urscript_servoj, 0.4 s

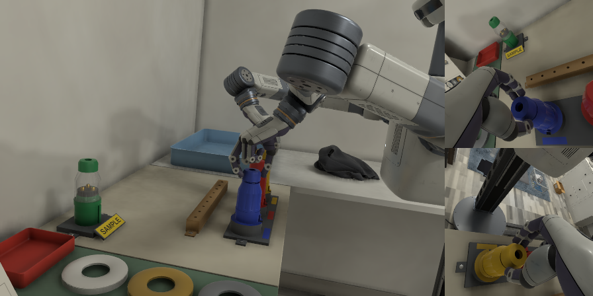R joints 90 40 -85 94 127 -98 -93, 448 -145 935, 0 1 -100, -88 47 0, 40, tips 15 19 125, 24 73 126, 6 74 125, -10 40 66, -22 39 60. L joints 110 32 -104 130 67 -92 116, 452 94 936, 0 0 -100, -95 -31 0, 40, tips 15 -18 124, 24 -73 126, 7 -74 125, -10 -40 66, -21 -39 59. Torso joints 601. Camera 374 938 1171, 17 -96 -21, -98 -20 9
servoj([1.5693, 0.6989, -1.4824, 1.6427, 2.2243, -1.7164, -1.6274]) # right
rq_move(148) # right
set_thumb([0.015, 0.019, 0.125]) # right
set_index([0.024, 0.073, 0.126]) # right
set_middle([0.006, 0.074, 0.125]) # right
set_ring([-0.010, 0.040, 0.066]) # right
set_little([-0.022, 0.039, 0.060]) # right
servoj([1.9255, 0.5630, -1.8174, 2.2673, 1.1779, -1.6094, 2.0192]) # left
rq_move(148) # left
set_thumb([0.015, -0.018, 0.124]) # left
set_index([0.024, -0.073, 0.126]) # left
set_middle([0.007, -0.074, 0.125]) # left
set_ring([-0.010, -0.040, 0.066]) # left
set_little([-0.021, -0.039, 0.059]) # left
set_torso([0.601])

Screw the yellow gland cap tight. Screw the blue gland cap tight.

servoj([1.5776, 0.6407, -1.4971, 1.6089, 2.2089, -1.8184, -1.7714]) # right
rq_move(201) # right
set_thumb([0.018, 0.056, 0.111]) # right
set_index([0.021, 0.054, 0.120]) # right
set_middle([0.006, 0.057, 0.119]) # right
set_ring([-0.010, 0.040, 0.063]) # right
set_little([-0.021, 0.039, 0.058]) # right
servoj([1.9155, 0.4847, -1.8096, 2.2107, 1.2533, -1.7284, 2.2039]) # left
rq_move(202) # left
set_thumb([0.019, -0.056, 0.111]) # left
set_index([0.022, -0.055, 0.120]) # left
set_middle([0.006, -0.056, 0.119]) # left
set_ring([-0.010, -0.041, 0.063]) # left
set_little([-0.021, -0.039, 0.057]) # left
set_torso([0.602])
